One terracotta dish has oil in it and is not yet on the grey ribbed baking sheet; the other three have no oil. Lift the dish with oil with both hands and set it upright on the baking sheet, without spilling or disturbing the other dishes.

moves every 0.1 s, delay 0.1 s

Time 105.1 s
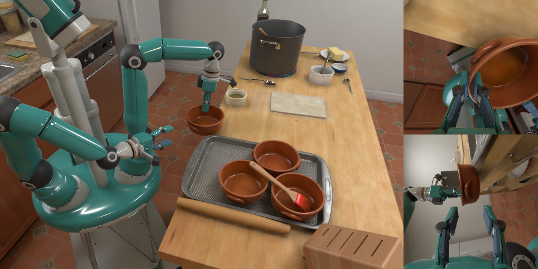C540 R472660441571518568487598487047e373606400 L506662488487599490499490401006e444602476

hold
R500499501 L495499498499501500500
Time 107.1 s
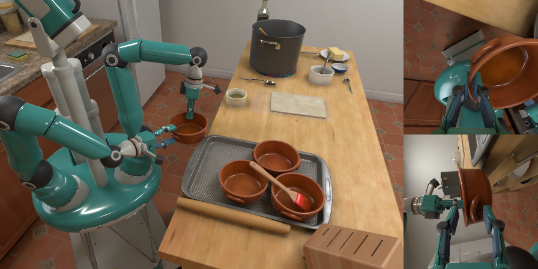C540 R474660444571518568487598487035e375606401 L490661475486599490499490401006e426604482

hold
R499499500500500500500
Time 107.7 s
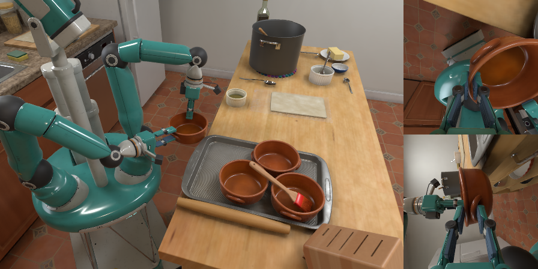C540 R474660444571518568487598488023e375606401 L490662475486599490499490401006e426604482

hold
R500494500 L500492500
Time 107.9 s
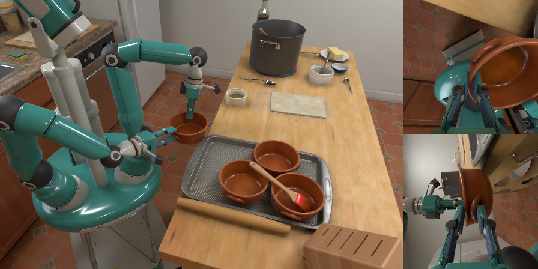C540 R474660444571518568487598488023e375606401 L490661475486599490499490401006e426604482

R500487500 L500486500
R499479500 L500477499
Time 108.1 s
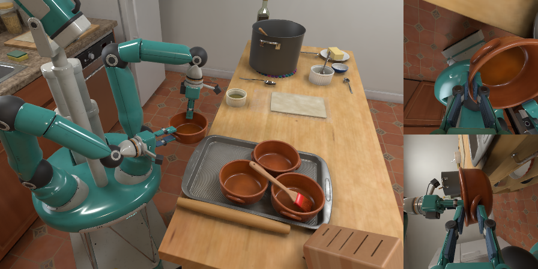C540 R475658444571518568487598488023e374606401 L490660475486599490499490401006e426604483

R500472498 L501471497
R504471491 L505469490
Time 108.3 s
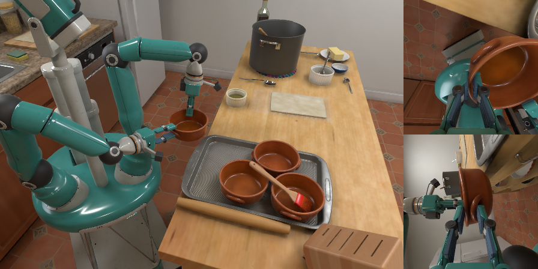C540 R474653443572518568487598488023e371605402 L490655475486599490498490401006e427604485

R510473483 L510472482
R515481475 L516480474499500500500
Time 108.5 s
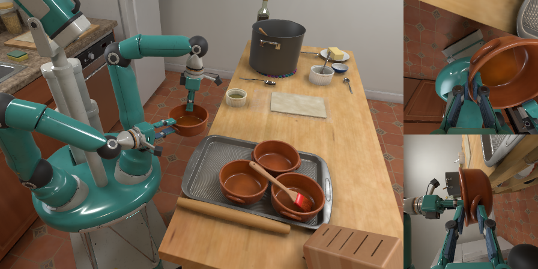C540 R476647441572518567487598488023e370605401 L492648473486599490498490401006e431605490

R518489472500502500500 L520488470499502500500
R520494474500504499500 L524493471499504500500
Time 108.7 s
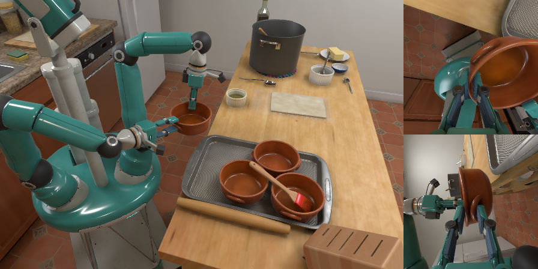C540 R479644435572518567486598488023e372606399 L495645467486599490498490401006e439606493

R522496477500505499500 L527495473498505500500
R524497480500505499500 L530496476498505500500
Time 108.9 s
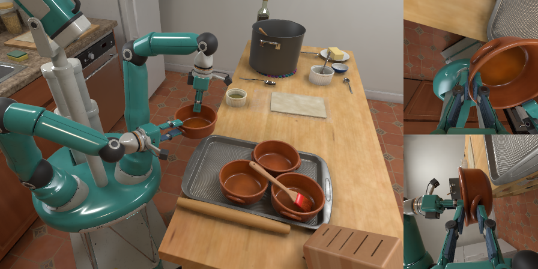C540 R484643429574518565486598488023e375607398 L501644460486599491494490401006e447605492

R525498482500505500500 L531495478499505501500
R526499483500505500500 L532496479499505501500
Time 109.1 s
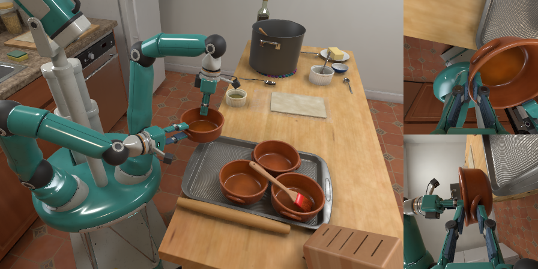C540 R489642425577518562485598489023e378608396 L508644455486599492490490401006e455605488

R526500484500505499500 L531497480498504500500
R524500486499504499500 L528498482498503500500
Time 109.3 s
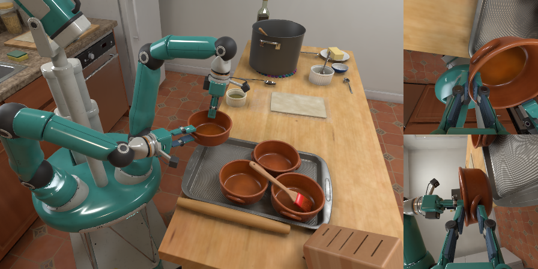C540 R495642421579518559485598490023e382610396 L515644450485599492486490401006e463606483

R521499488 L523497485498502500500
R515499491 L516497489
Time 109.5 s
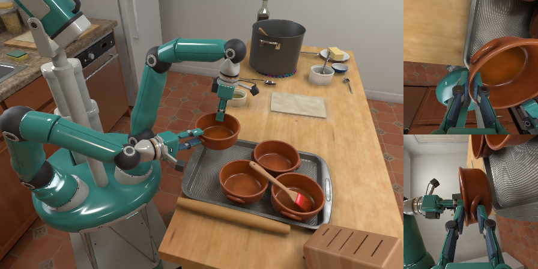C540 R500642418581518556485598490023e386612395 L521644447485599492483490402006e468607479

R510500494 L510497493499500500500
R504499498 L504497497
